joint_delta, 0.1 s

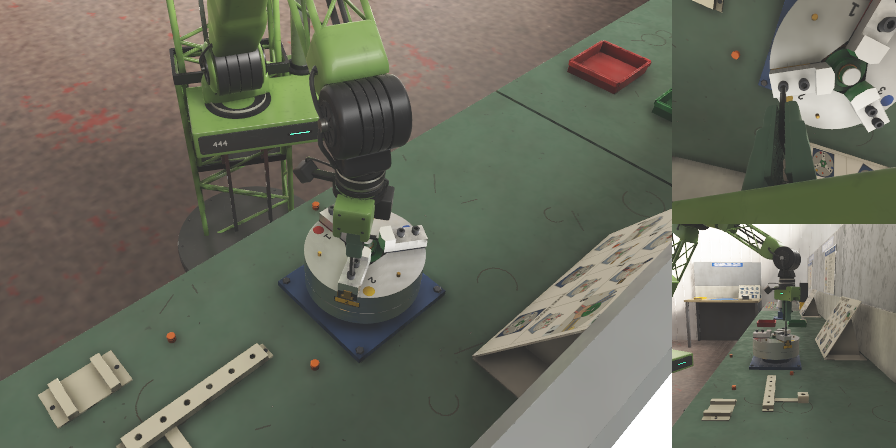R joints -6 29 92 0 59 122, 852 82 188, 0 0 -100, -90 44 0, 5. Torso joints 567. Base. Camera 1393 -103 838, -67 19 -72, 25 97 2

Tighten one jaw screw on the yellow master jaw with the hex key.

R500501499500500700495 B500500500
